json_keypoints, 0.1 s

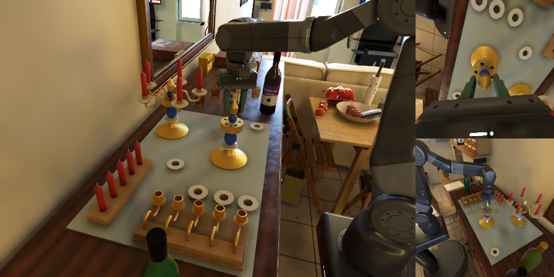R 495 -219 202, 0 0 -100, 91 42 0, 39. Base. Camera 408 521 563, 18 -82 -54, -97 -25 4
{"arm": {"points": [495.5, -219.1, 321.8, 468.3, -231.1, 201.8, 522.2, -206.4, 201.8]}, "base": [0.0, 0.0, 0.000]}

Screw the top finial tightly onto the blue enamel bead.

{"arm": {"points": [495.6, -219.6, 322.5, 468.5, -231.8, 202.6, 522.2, -206.7, 202.5]}}
